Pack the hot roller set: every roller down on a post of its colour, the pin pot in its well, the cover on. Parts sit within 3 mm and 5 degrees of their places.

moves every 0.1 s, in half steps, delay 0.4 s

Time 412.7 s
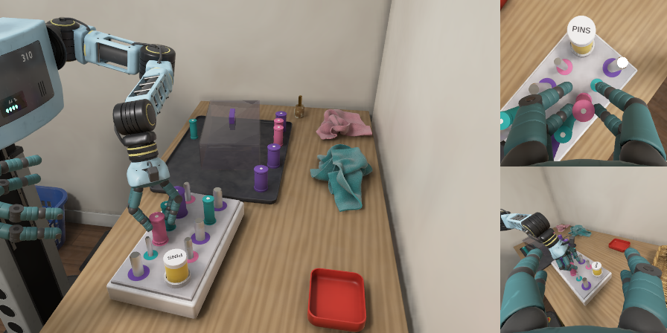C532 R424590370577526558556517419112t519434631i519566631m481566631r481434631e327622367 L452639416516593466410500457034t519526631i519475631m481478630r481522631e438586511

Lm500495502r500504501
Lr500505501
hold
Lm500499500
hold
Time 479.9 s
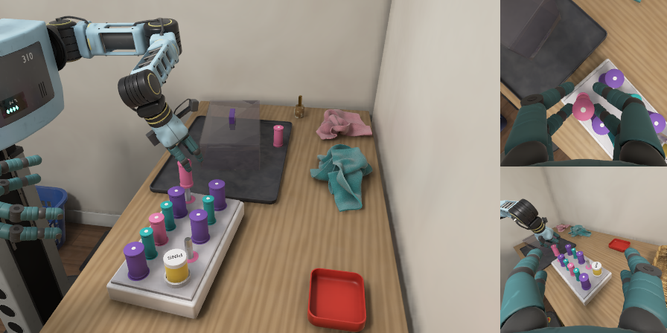C532 R424590370577526558556517419112t519434631i519566631m481566631r481434631e328623367 L464628460535591523555500416025t519520631i519479631m481478631r481521631e441572523

hold
L498518502
L498536502r500488496
L498552502m500514496
L498552502
L496540502
L498526502t500507500i500494500m500508497r500494497
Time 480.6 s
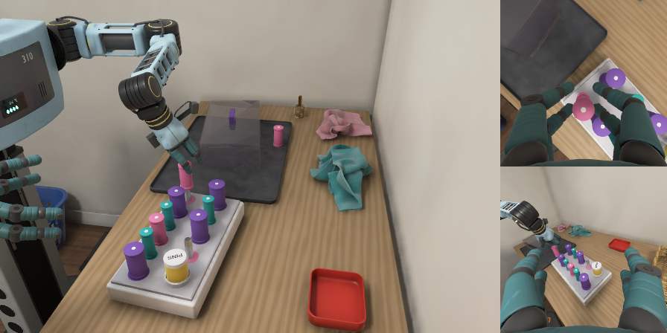C532 R424590370577526558556517419112t519434631i519566631m481566631r481434631e328623367 L464631460535591523555500416025t519520631i519479631m481479631r481521631e441574523

L498512502t500509500i500491500m500504497r500498497
Lm500503497r500499497
Lm500501498r500500498
Lm500500499r500501499
Lm500499500r500502500
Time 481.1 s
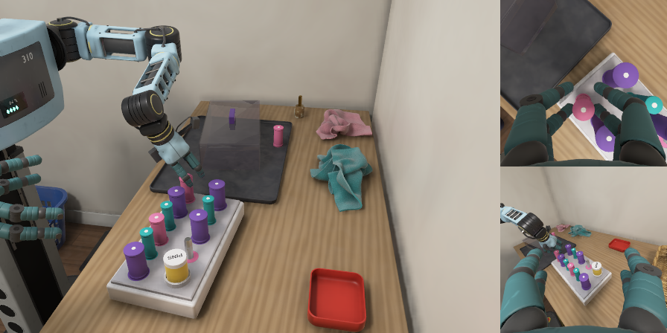C532 R424590370577526558556517419112t519434631i519566631m481566631r481434631e328623367 L464639460535591523555500416034t519526631i519475631m481478631r481522630e441577522

Lm500498500r500503501
Lm500497501r500505502
Lm500496501r500505502
Lm500495501
Lm500496501
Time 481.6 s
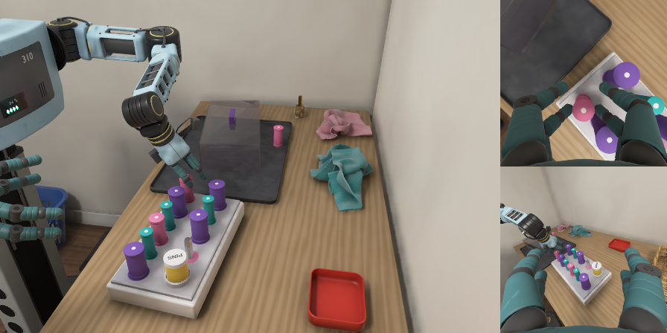C532 R424590370577526558556517419112t519434631i519566631m481566631r481434631e328623367 L464639460535591523555500416042t519529631i519470631m481477629r481524629e441577522

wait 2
L501478506
L504456512500502500500
L516442530
L531444551500506500500t500501500m500499500r500501500
L551456580500508498500
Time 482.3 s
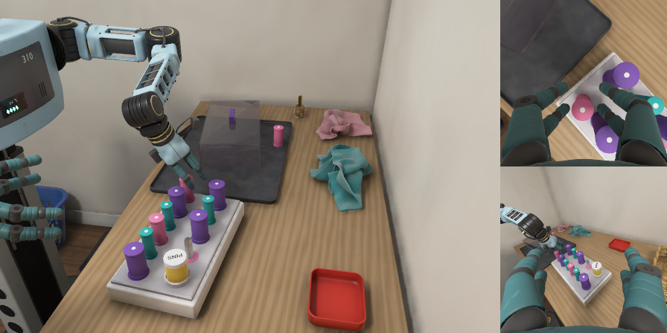C532 R424590370577526558556517419112t519434631i519566631m481566631r481434631e328623367 L464639460535591523555500416043t519529631i519470631m481471631r481529631e441577523

L568470604500514498500
L578488621502516498500
L583502629502518498500
L583510629502520498500
L583514629502522498500
